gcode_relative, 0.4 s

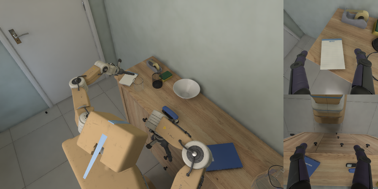R 282 35 167, 0 0 -100, 0 100 0, 126, tips 0 -74 146, 0 74 147. L 479 727 105, 62 33 -71, 47 -88 0, 126, tips 0 75 146, 0 -74 147. Camera -1 -316 1131, 33 57 -76, 81 -58 -8

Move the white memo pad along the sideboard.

T2 G91 G1 X7.3 Y1.3 Z-12.3 A-0.9 B2.4 C-0.5 S120.3
T2 M100 (thumb) 0.0 -6.1 0.2
T2 M100 (index) 0.0 6.5 0.3
